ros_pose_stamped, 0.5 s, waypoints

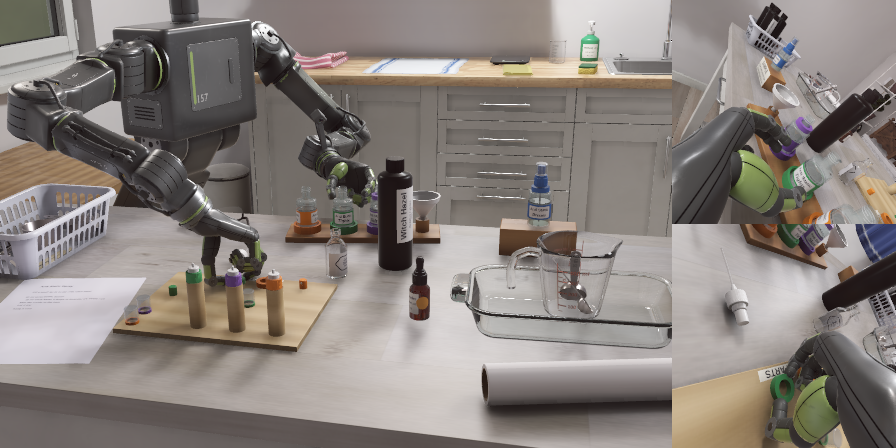R 520 -428 6, 18 -9 -98, 44 90 0, 15, tips 17 24 106, 17 66 108, 6 44 74, -10 40 66, -22 39 59. L 504 -74 64, 40 -88 -25, -91 -42 0, 50, tips 15 -15 125, 23 -79 126, 6 -79 125, -10 -41 66, -21 -39 60. Base. Camera 1337 -1301 512, -55 77 -32, 82 57 -3
right_pose: {position: {x: 0.5205, y: -0.4275, z: 0.0058}, orientation: {x: 0.224, y: 0.970, z: -0.024, w: 0.096}}
right_gripper: {position: 0.0153}
right_thumb: {thumb_x: 0.0169, thumb_y: 0.0243, thumb_z: 0.1063}
right_index: {index_x: 0.0174, index_y: 0.0657, index_z: 0.1079}
right_middle: {middle_x: 0.0063, middle_y: 0.0435, middle_z: 0.0742}
right_ring: {ring_x: -0.0102, ring_y: 0.0401, ring_z: 0.0657}
right_little: {little_x: -0.0216, little_y: 0.0393, little_z: 0.0592}
left_pose: {position: {x: 0.5037, y: -0.0744, z: 0.0641}, orientation: {x: 0.666, y: -0.428, z: 0.514, w: 0.330}}
left_gripper: {position: 0.0497}
left_thumb: {thumb_x: 0.0154, thumb_y: -0.0146, thumb_z: 0.1246}
left_index: {index_x: 0.0233, index_y: -0.0793, index_z: 0.1258}
left_middle: {middle_x: 0.0064, middle_y: -0.0793, middle_z: 0.1254}
left_ring: {ring_x: -0.0096, ring_y: -0.0407, ring_z: 0.0657}
left_little: {little_x: -0.0214, little_y: -0.0390, little_z: 0.0597}
base: {forward: 0.0000, left: 0.0000, turn_left: 0.000}

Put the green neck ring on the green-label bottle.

right_pose: {position: {x: 0.5213, y: -0.4169, z: 0.0299}, orientation: {x: 0.219, y: 0.970, z: -0.026, w: 0.099}}
right_gripper: {position: 0.0000}
right_thumb: {thumb_x: 0.0179, thumb_y: 0.0323, thumb_z: 0.1044}
right_index: {index_x: 0.0185, index_y: 0.0577, index_z: 0.1046}
right_middle: {middle_x: 0.0063, middle_y: 0.0436, middle_z: 0.0687}
right_ring: {ring_x: -0.0102, ring_y: 0.0404, ring_z: 0.0607}
right_little: {little_x: -0.0205, little_y: 0.0394, little_z: 0.0547}
left_pose: {position: {x: 0.5036, y: -0.0744, z: 0.0641}, orientation: {x: 0.666, y: -0.428, z: 0.514, w: 0.330}}
left_gripper: {position: 0.0499}
left_thumb: {thumb_x: 0.0155, thumb_y: -0.0148, thumb_z: 0.1247}
left_index: {index_x: 0.0233, index_y: -0.0790, index_z: 0.1258}
left_middle: {middle_x: 0.0064, middle_y: -0.0789, middle_z: 0.1253}
left_ring: {ring_x: -0.0096, ring_y: -0.0408, ring_z: 0.0658}
left_little: {little_x: -0.0213, little_y: -0.0391, little_z: 0.0591}
base: {forward: 0.0001, left: 0.0000, turn_left: 0.000}
